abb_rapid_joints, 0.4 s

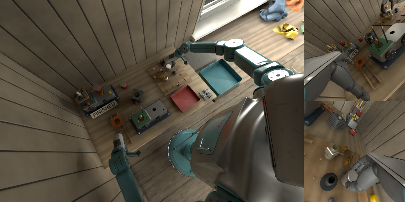R joints 56 47 -77 53 108 -33 -47, 554 -376 47, 0 0 -100, 84 54 0, 36, tips 15 19 124, 21 70 126, 4 70 125. L joints 27 46 -26 108 51 -67 2, 480 260 172, 0 0 -100, -87 50 0, 68, tips 15 10 124, 15 -103 124, 6 -44 74. Torso joints 404. Base. Camera 292 211 993, 21 -28 -94, -84 -55 -3
T_ROB_R: MoveAbsJ [56.3,47.0,-76.9,53.1,107.8,-33.0,-47.3], vmax, fine, tool0;
T_ROB_R: g_MoveTo 35.5;
T_ROB_R: Set_thumb [15.3,19.5,124.5];
T_ROB_R: Set_index [21.2,69.7,125.8];
T_ROB_R: Set_middle [4.2,70.2,125.4];
T_ROB_L: MoveAbsJ [26.9,46.3,-26.4,107.7,51.2,-67.5,2.2], vmax, fine, tool0;
T_ROB_L: g_MoveTo 68.1;
T_ROB_L: Set_thumb [15.0,10.0,123.7];
T_ROB_L: Set_index [15.4,-102.9,124.4];
T_ROB_L: Set_middle [6.5,-43.5,74.4];
Set_torso [404.3];
Set_base [0.0,0.0,0.0];

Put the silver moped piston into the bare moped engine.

T_ROB_R: MoveAbsJ [59.3,49.1,-81.2,56.4,108.8,-32.2,-44.7], vmax, fine, tool0;
T_ROB_R: g_MoveTo 18.0;
T_ROB_R: Set_thumb [16.4,41.7,119.0];
T_ROB_R: Set_index [20.3,55.4,121.2];
T_ROB_R: Set_middle [4.1,63.0,123.0];
T_ROB_L: MoveAbsJ [26.8,46.4,-26.4,107.8,51.2,-67.5,2.2], vmax, fine, tool0;
T_ROB_L: g_MoveTo 68.4;
T_ROB_L: Set_thumb [14.8,10.0,124.0];
T_ROB_L: Set_index [15.4,-103.1,124.3];
T_ROB_L: Set_middle [6.5,-43.3,74.8];
Set_base [0.0,-0.2,0.0];
